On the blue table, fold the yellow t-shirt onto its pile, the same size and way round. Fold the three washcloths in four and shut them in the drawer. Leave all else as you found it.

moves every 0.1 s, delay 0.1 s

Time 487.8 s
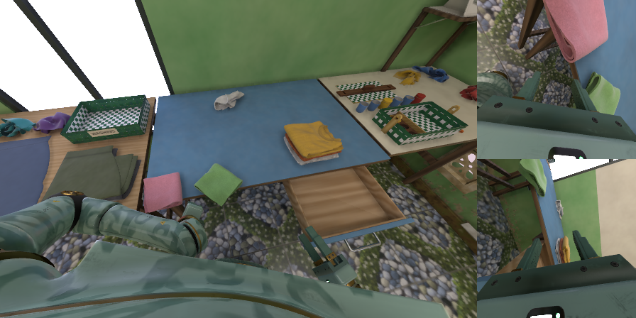C555 R548626279458508591496400507062e618579194 L455644296471579554536457583061e400592280 E509554

R467509512500492500505 L488506493515493494504
R468509512500492501500 L488506493516494494500
R468510512500491501500 L487505493516495493500
R469512512501492500500 L486504494516496493500
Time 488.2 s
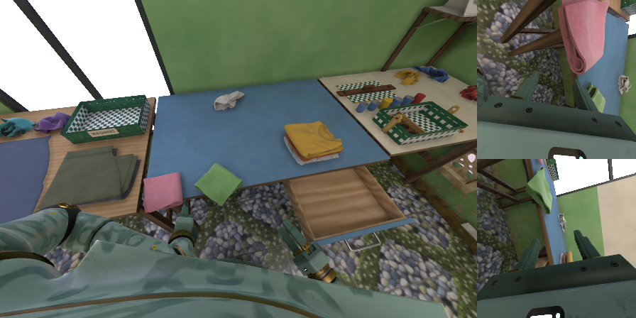C555 R533629284448507585496400506067e612589199 L450647293471567568522435573065e398594274 E509554

R469512513501493500503 L485504495517498494500
R469513513500493501500 L484503495517499495500
R470514514501493501500 L483501496517499495500
R471514514501494501500 L483500497517500495500
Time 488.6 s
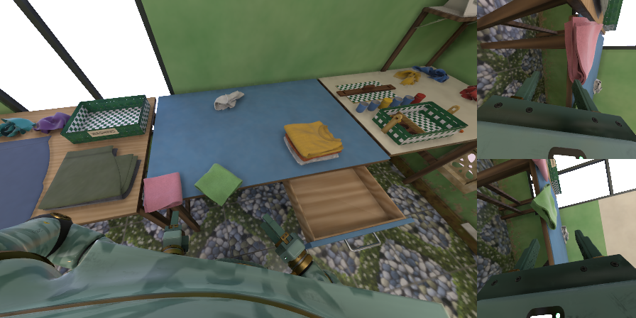C555 R520635290439505579497400504070e605598208 L444649291474551582512417555065e394594268 E509554

R473515513501495501500 L482499498517502495500
R475516513501495501500 L481498498517503495500
R476517513501495501500 L481497500517503495500
R478518512501496501500 L481496501517504496500e492497485
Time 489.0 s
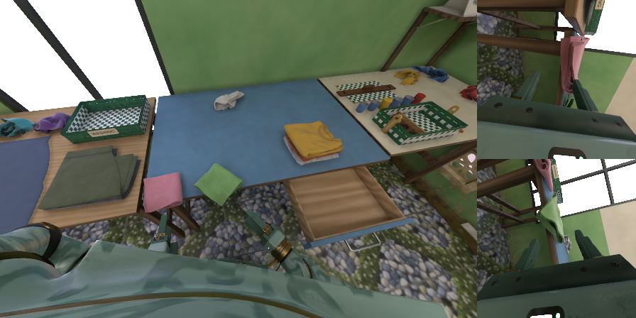C555 R508641296433502574498400501070e597605220 L436648290479529593505405531065e391593263 E509554

R480518511501497501506 L481496501516504496505
R486513508 L485497500512503497500
R492508505500499500500 L491497500507502499500
R497504502 L496498500503501500500
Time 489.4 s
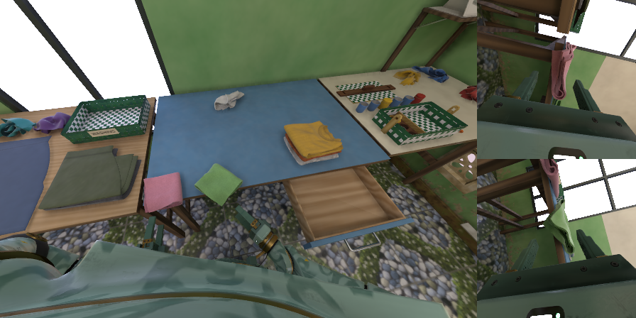C555 R499648301429499571500400499076e589609229 L428647291485508599500400508070e388592258 E509554

R499501501
hold
L500500500500500500500
hold
hold
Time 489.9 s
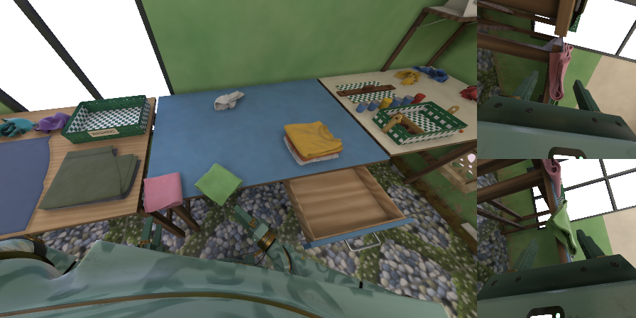C555 R498649302429500570500400499076e588609230 L427647291486505599500400505070e388592257 E509554

R489499512500500500496 L498498509502500500503
R477498524500500500494 L495498519503499500500
R474499527 L494499527502499500497
R478500523499500500494 L494500529500500500491
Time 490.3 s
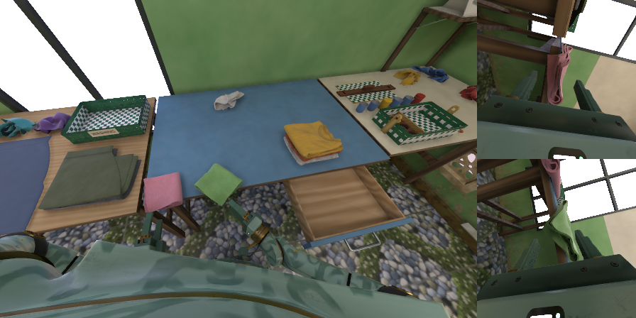C555 R492649309429499570500400499070e583610234 L425646296485503599500400503073e388592259 E509554

R484499516 L496498523
R489496510500500499484 L498497515500500500484
R494492505 L499495507
R498489502500500500490 L500494502500500500484
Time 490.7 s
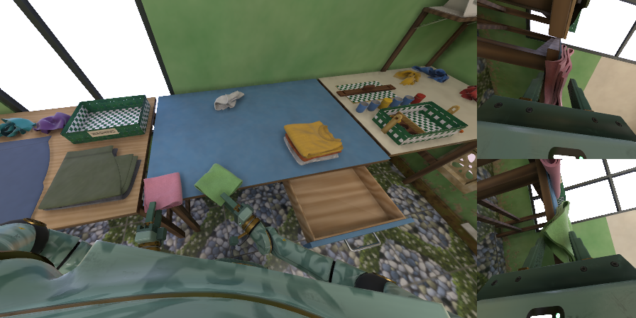C555 R485648315429500570500400500048e576611240 L424646305485503599500400503048e387589265 E509554

R501488500500500500490 L500495500
R501489499500500500493 L500495500
R500493499
hold
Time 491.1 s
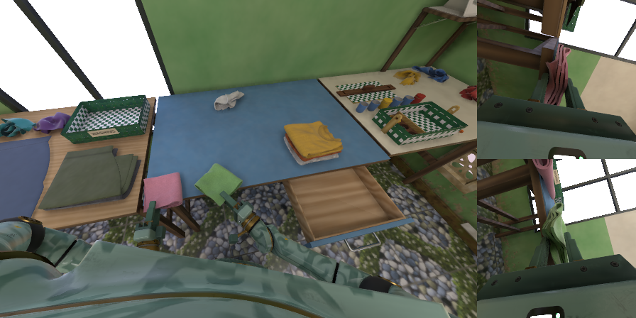C555 R485643315429500570500400500031e577611239 L424643306486503599500400503032e386588265 E509554

hold
R500500500500500500490 L500500499500500500490
R500500500500500500490 L500500499500500500490
R500499500500500500497 L500499500500500500490
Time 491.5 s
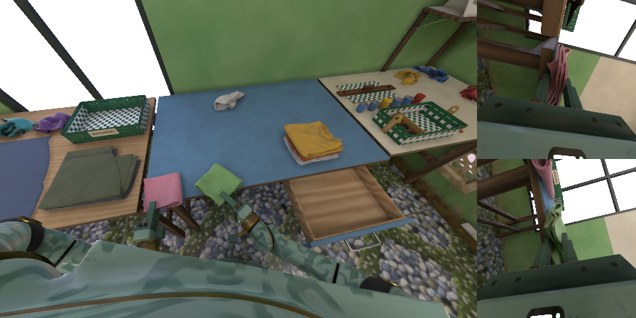C555 R485643315429500570500400500021e577611238 L424643305486503599500400503022e386588265 E509554

hold
R500500500500500500491 L500500500500500500491
R500502500500500500491 L500502500500500500491
R500504500500500500494 L500504499500500500494
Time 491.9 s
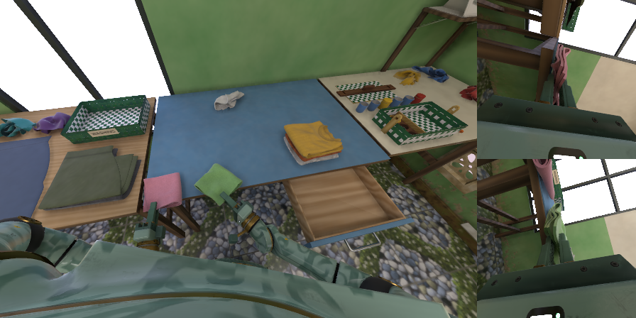C555 R485643315429500570500400500012e577611238 L424644306486503599500400503012e386587265 E509554

R500503499500500500494 L500503499500500500494
R500500499500500500495 L500501500500500500495
R500499500500500500495 L500500500500500499495
R500500500500500501495 L500500500500500499495
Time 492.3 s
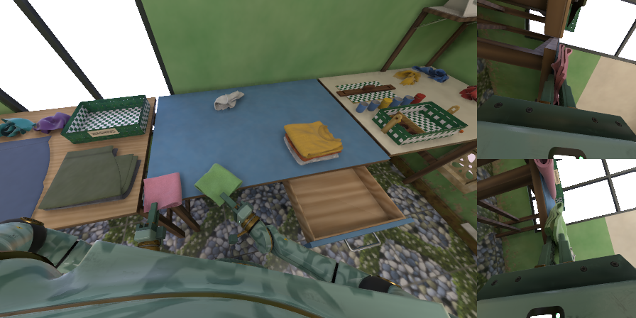C555 R485644315429500570500400500010e577611239 L424645306486502599500400502011e387588265 E509554

hold
R500499500501500500500
hold
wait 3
R502491499499500500500
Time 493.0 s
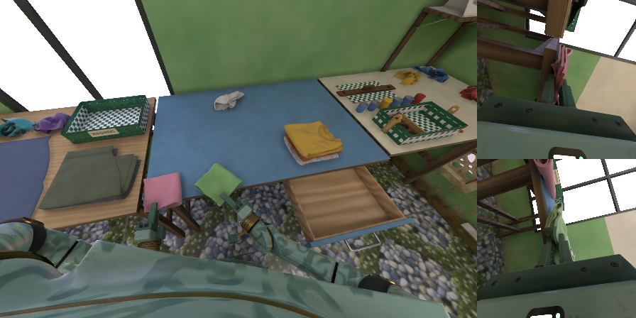C555 R485644315429500570500400500010e577611239 L424645305486502599499400502011e387588265 E509554

R504481497499500499500
R507472494498501498500
R511466492498502497500
R517464490498504498500
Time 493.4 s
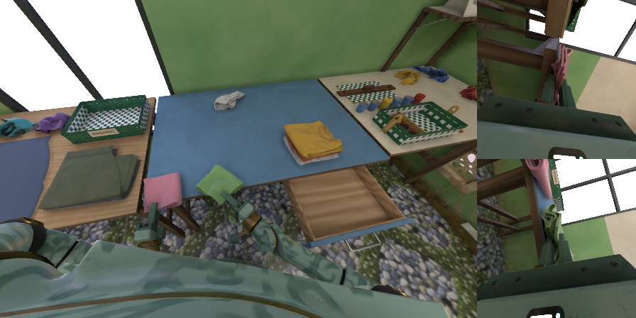C555 R487637314430503571498400502010e580611232 L424645305486502599499400502011e386588265 E509554

R523467489499505499500
R528471488500505499500
R531475489499506499500
R535482490499507499500
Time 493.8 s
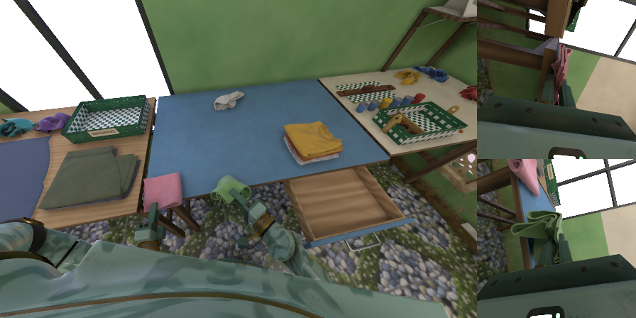C555 R497623309434507575495400506010e576611209 L424645306486502599499400502011e387588265 E509554

R539489492499508499500
R541495496499508499500
R542499499499508499500
R542501501500508500500
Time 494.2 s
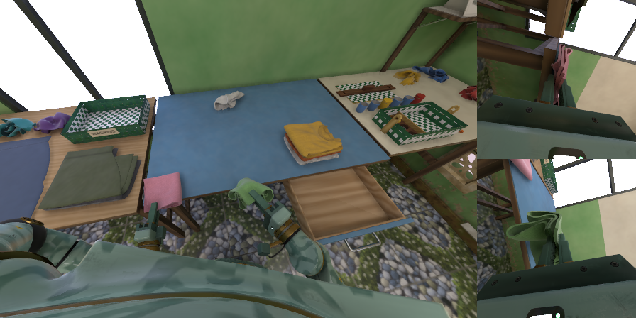C555 R514618305443510581494401508010e578607196 L424645306486502599499400502011e386588265 E509554

R542501502500508500500
R543502502500508500500
R543502502501508500500
R543502503501507500500
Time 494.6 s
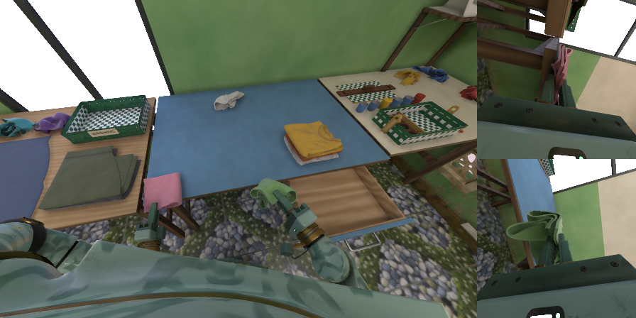C555 R532618305452510587495401509010e589601192 L424645306486502599499400502011e387588265 E509554

R543501505500507500500
R543502505500507500500
R543502505500507500500
R543502506500507500500
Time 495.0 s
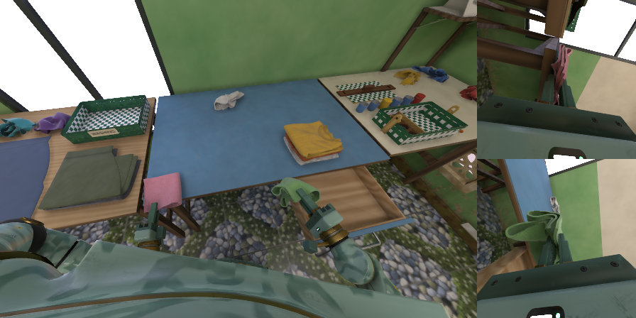C555 R551618307461509592496400509010e602594192 L424645306486502599499400502011e387588265 E509554

R542503507500507500500
R542503508500507500500
R542503509499506500500
R543505509499506500500
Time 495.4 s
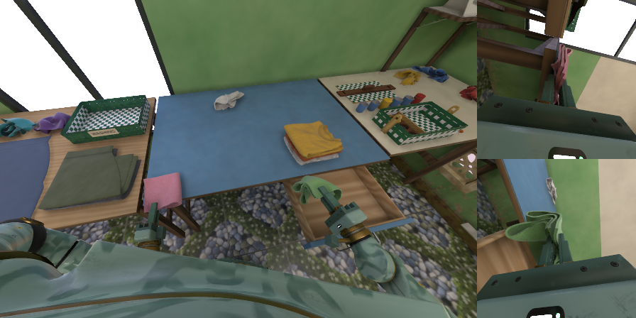C555 R570619310470509595497400509010e612587194 L424645306486502599499400502011e386588265 E509554

R542506509499506500500
R542506509499506500500
R542507509499506499500
R541509509498506499500
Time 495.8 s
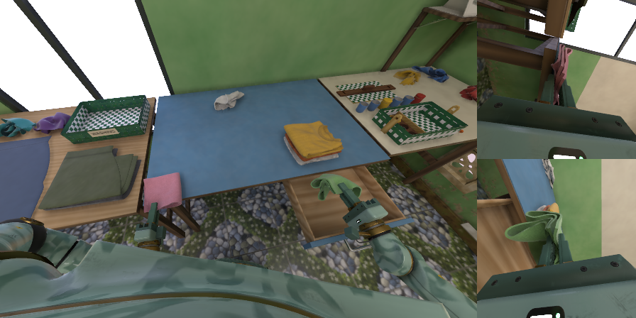C555 R589621314478510597499401510010e619581199 L424645306486502599499400502011e386588265 E509554

R541509509498506500500
R541509509499506500500
R541509510499506499500
R541510511498506499500
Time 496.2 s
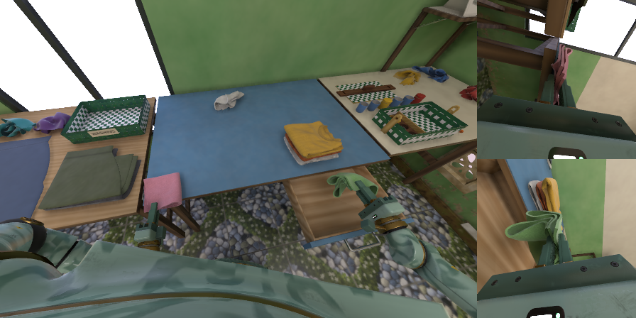C555 R607625317486511598499401512010e623577204 L424645306486502599499400502011e386588265 E509554

R539510510498505499500
R529508507498504500500
R518505505
R508502502
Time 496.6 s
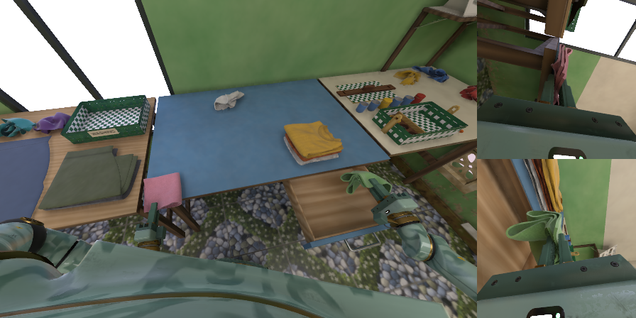C555 R623628322492513599500401513010e625576210 L424645305486502599499400502011e386588265 E509554

R503500500499501499500
hold
hold
hold
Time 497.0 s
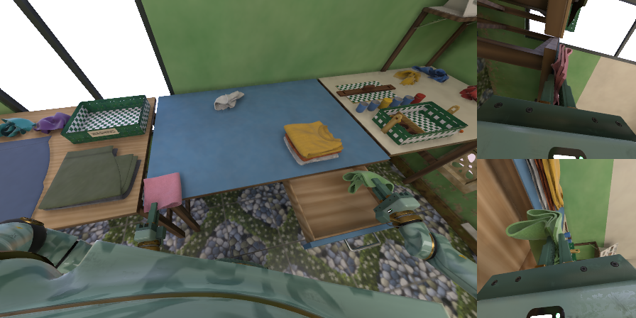C555 R625629322494514599499401514010e625576210 L424645306486502599499400502011e386588265 E509554

hold
R499500501
hold
hold
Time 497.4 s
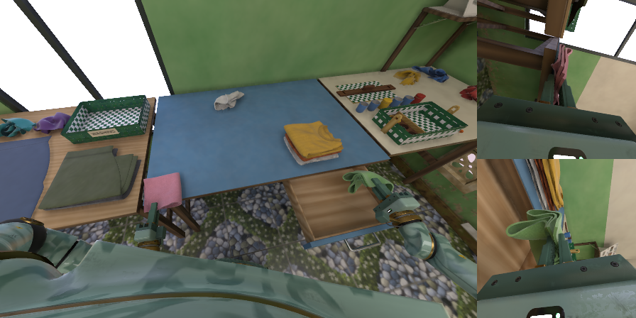C555 R625629322494514599499401514010e625577210 L424645306486502599499400502011e386588265 E509554

hold
hold
hold
hold
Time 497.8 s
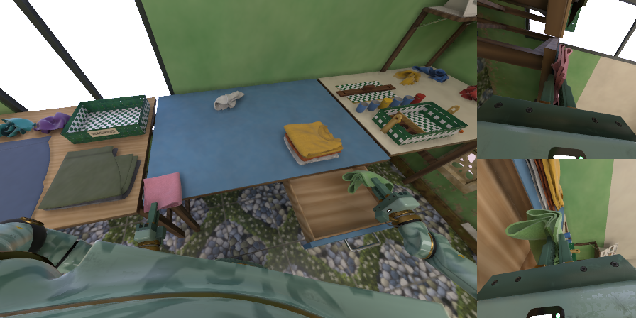C555 R625629322494514599499401514010e625577210 L424645306486502599499400502011e386588265 E509554

hold
R499500503496500499500
R498500507491500499500
R496501510487500499500
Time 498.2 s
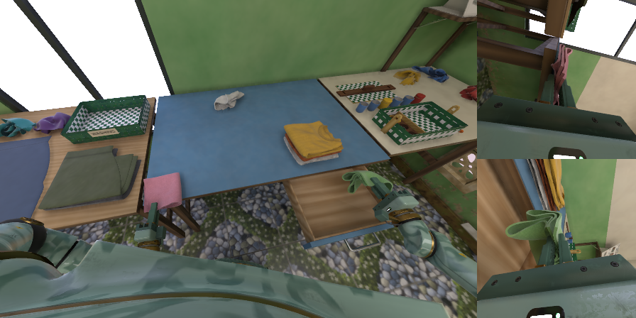C555 R625629323494518598499402518010e625576211 L424645306486502599499400502011e386588265 E509554

R495501512484500499500
R493502513482499499500
R493503512482499499500
R496504510482499498500
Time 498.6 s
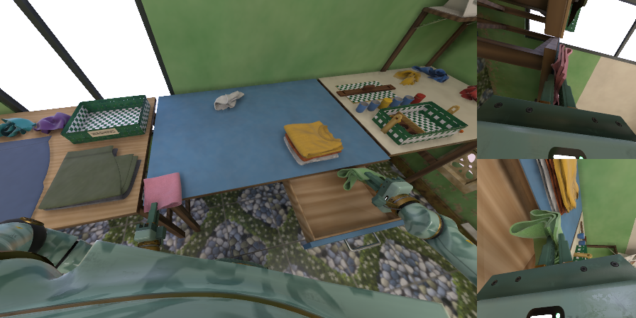C555 R622630329494540591498408540010e624579211 L424645306486502599499400502011e386588265 E509554

R498506510481500498500
R497507510481501499500
R497509509481501499500
R497513507481500498500
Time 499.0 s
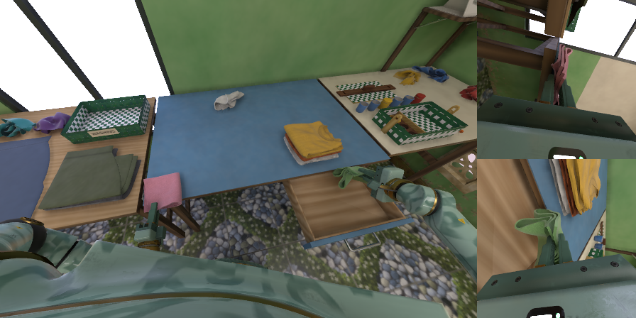C555 R621633334495563578496422563010e620585218 L424645306486502599499400502011e386588265 E509554

R498518507482500498500
R499521505485500499500
R499521501489500499500
R500518492494500500500
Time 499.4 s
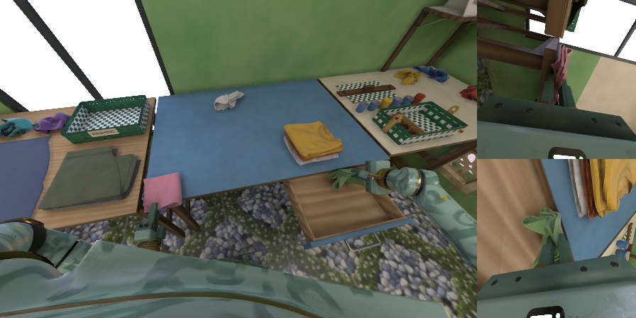C555 R620641337496579561495439579010e621584230 L424645305486502599499400502011e386588265 E509554

R502514484
R504512480
R504511480
R504511480499500500500
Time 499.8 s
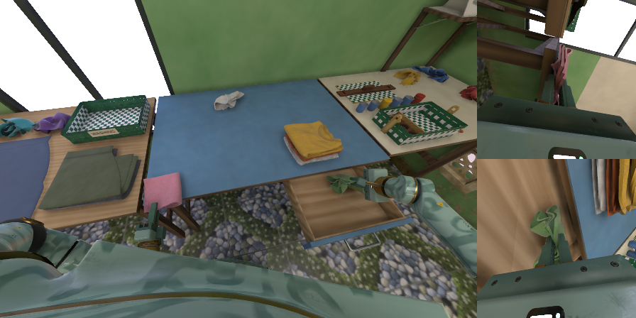C555 R621647330496581559495441581010e621585228 L424645306486502599499400502011e386588265 E509554

R504513480498500500500e500501485
R504513480
R503513481498500500500
R503510486
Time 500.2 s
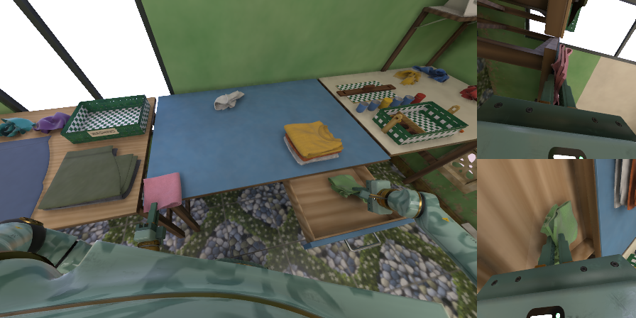C555 R622653321496582558495442581010e621585221 L424644305486502599499400502011e386588265 E509554

R502507491498500500500
hold
hold
hold
R500501497497500499500
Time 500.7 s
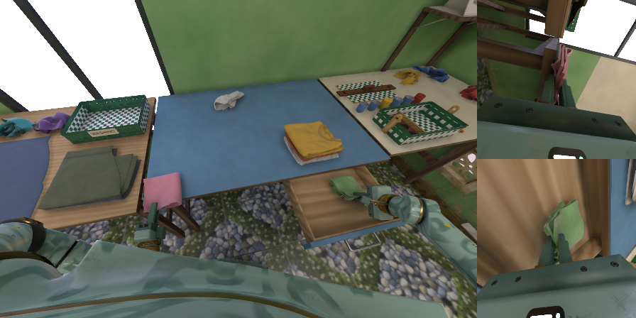C555 R623655318496582557495443582010e621584219 L424644305486502599499400502011e386588265 E509554

R501503495494500499500
R502504493491500499500
R503505491489500499500
R503507489488500499500
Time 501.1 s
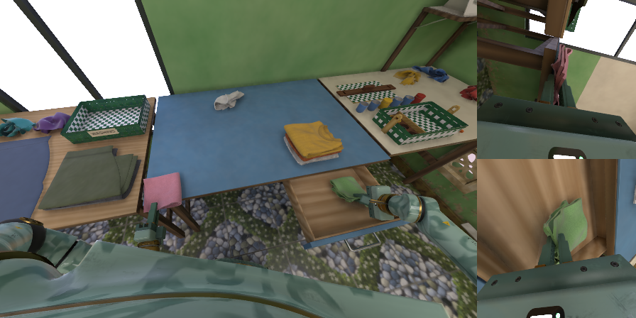C555 R623657317497586551495449586010e622583221 L424644305486502599499400502011e386588265 E509554

R503508489488500499500
R503508488488500500500
R504509487489500500500
R504510486489500499500
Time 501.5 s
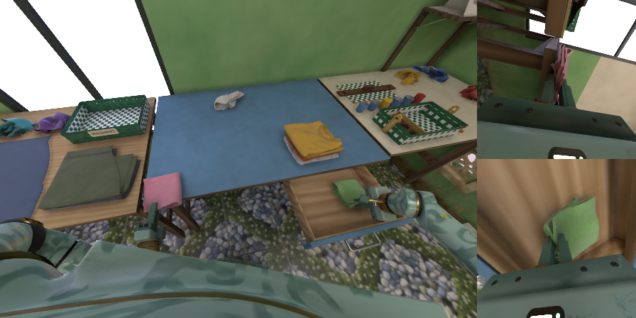C555 R625660312498593536494464593010e623582225 L424644305486502599499400502011e386588265 E509554

R504510487490500499500
R502507491493500499500
R501505493495500500500
hold
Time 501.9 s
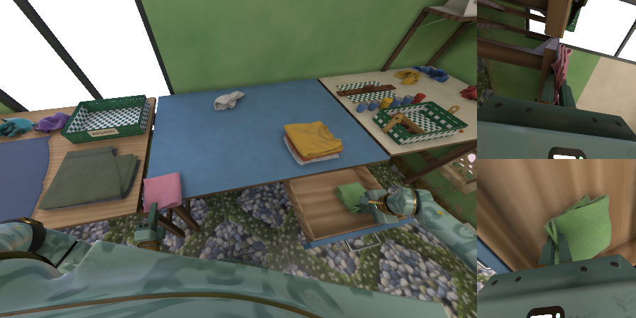C555 R626664307499597524494476597010e624581227 L424644305486502599499400502011e386588265 E509554

hold
hold
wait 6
R501501497497500499514
R501500495497499499525
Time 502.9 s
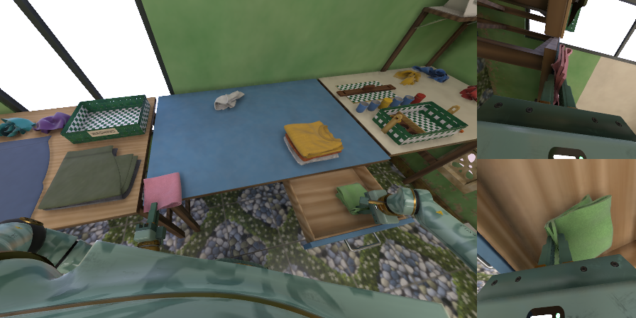C555 R627664306498597522494477597010e624581228 L424644305486502599499400502011e386588265 E509554

R501498494496499499500
R501498491494500499514
R501497491493500499500
R501496491493500500500
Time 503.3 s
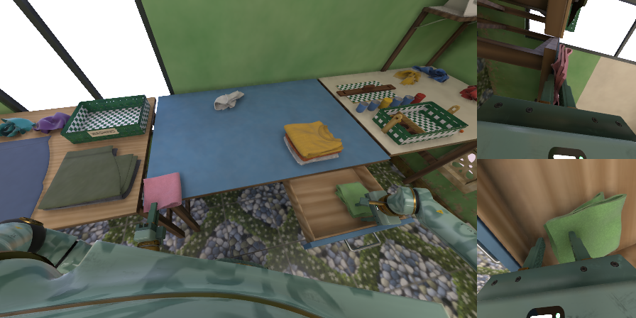C555 R627664303499599516493484598049e625580228 L424644305486502599499400502011e386588265 E509554

R500491494
R500484497
R500475499503500500500
R499468501508500500482
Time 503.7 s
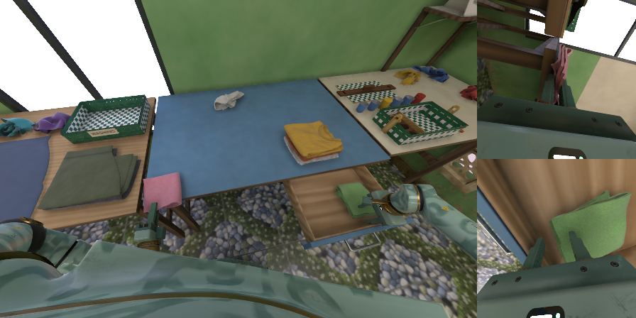C555 R627660301500599510493490599049e627577228 L424644305486502599499400502011e386588265 E509554

R499467506513500501500e510480477
R499470509516500502500
R500482507511500502500
R500494503504500501500
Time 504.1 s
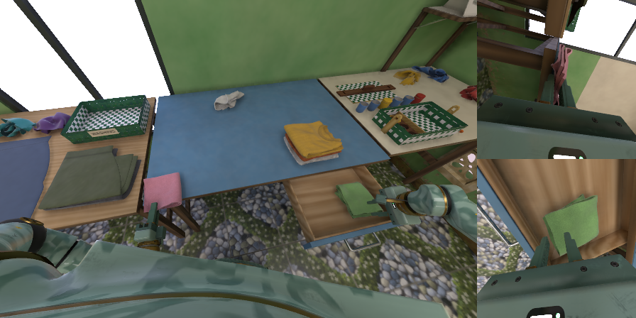C555 R627646303499596528493472596031e631568220 L424644306486502599499400502011e386588265 E509554

hold
hold
hold
hold
R502501505502500500491
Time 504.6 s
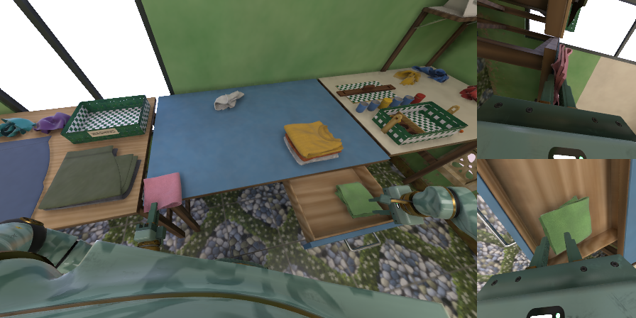C555 R627645304498595531494469595031e631567219 L424644305486502599499400502011e386588265 E509554

R504504512504500500478
R505507518506500500500
R506510522507500500500
R505513522508500500500
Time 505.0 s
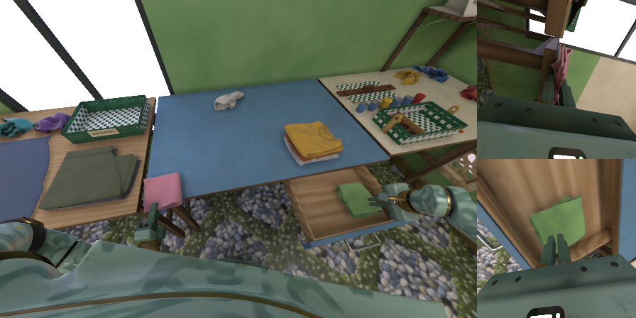C555 R629647310498593537494463593007e630571220 L424644305486502599499400502011e386588265 E509554

R504515522508500501494
R503517520507499501500
R502519518507498500500
R501520516507496500500
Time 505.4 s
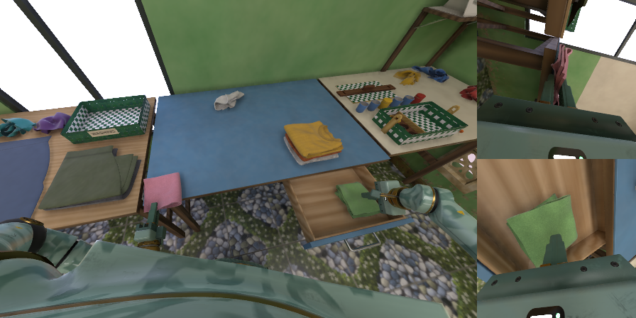C555 R631654319496588547493453588000e625579225 L424644305486503599499400502011e386588265 E509554

R500520513506495500500
R500516509504496500500
R500510505502498500500
R500504502501499500500
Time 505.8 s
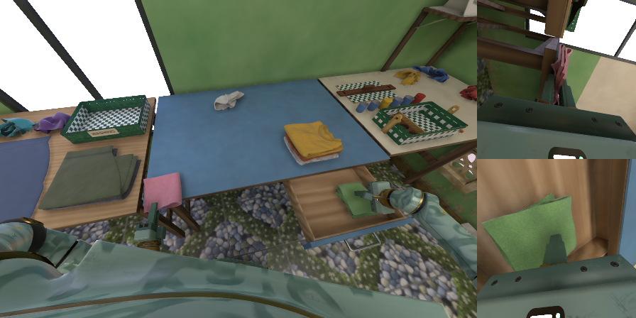C555 R631662324493585553488447584000e620586230 L424644305486502599499400502011e386588265 E509554

hold
hold
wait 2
R500501499
hold
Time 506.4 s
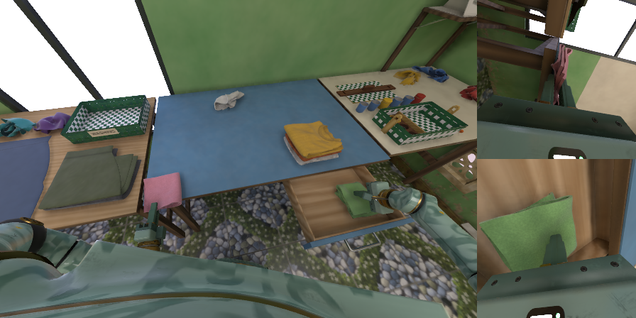C555 R631663324492584553488446583000e619586231 L424644305486502599499400502011e386588265 E509554

R499501500
R500501500
R500501500
R499501502
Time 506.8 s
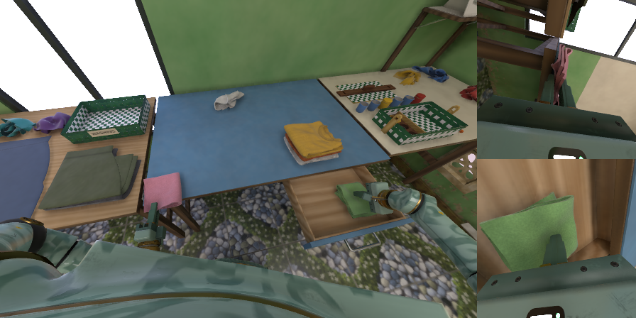C555 R631663324492584553488446584000e619587231 L424645305486502599499400502011e386588265 E509554

R499501505501500500500
R499501508
R498501510502500500500
R497501511502500500500
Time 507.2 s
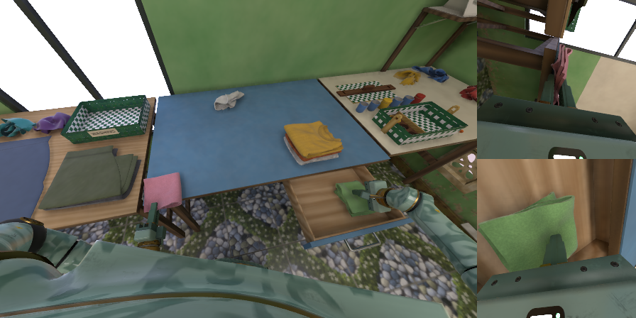C555 R630664327492584554488445583000e618587232 L424644306486502599499400502011e386588265 E509554

R497501513502500500500
R497501514502500500500
R497501515502500501500
R497501515502500500500
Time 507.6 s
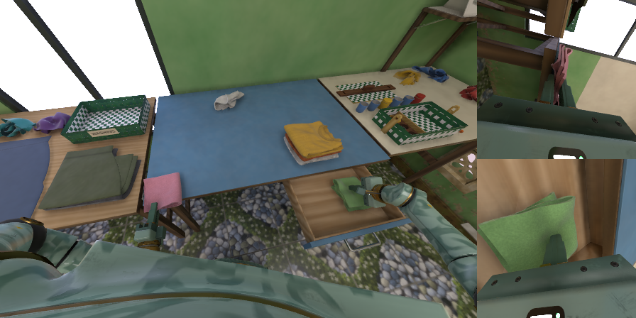C555 R629664333492582557488443581000e616589237 L424645306486502599499400502011e386588265 E509554

R497501515503500500500
R497501514
R497500514502500500500
R498500514502500500500
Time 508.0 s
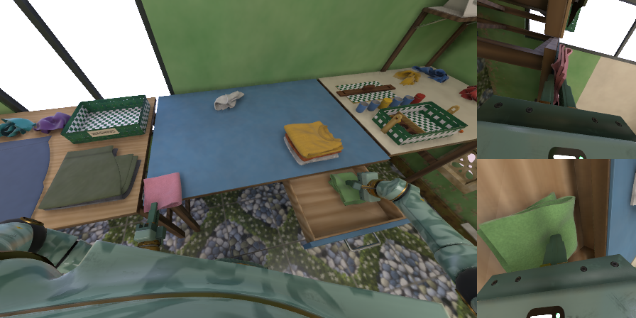C555 R627664339491580559488440579000e613590242 L424644306486502599499400502011e386588265 E509554

R498500514502500501500
R497499513502500500500
R498499510502501500500
R498500509
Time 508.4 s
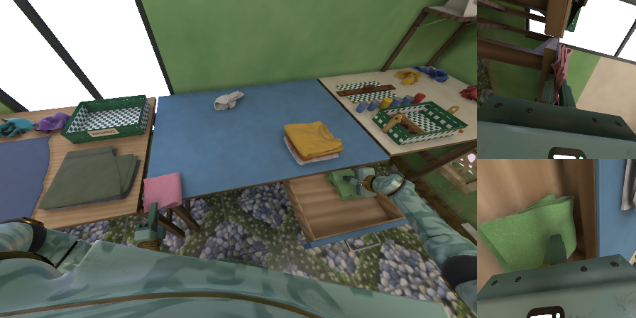C555 R626664345491578562488438577000e611591247 L424645305486502599499400502011e386588265 E509554

R499500507501500500500
hold
hold
hold
R500494496 L500496499499500500500
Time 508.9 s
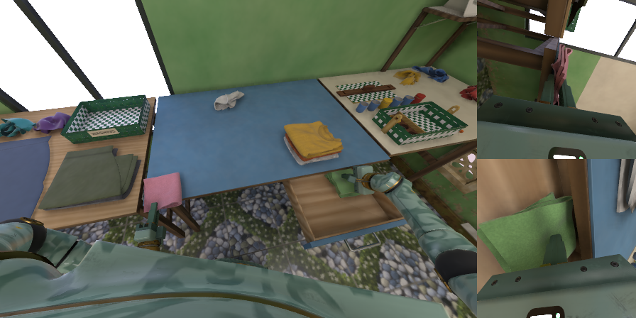C555 R626664347491578563488437577000e609591250 L424644306486502599499400502011e386588265 E509554

R501487490498500500500 L501491499498500500500
R502480484496500500500 L502486498498500500500
R501474481495500499514 L502483498498500500500
R499472479493500499510 L503481499499501499500
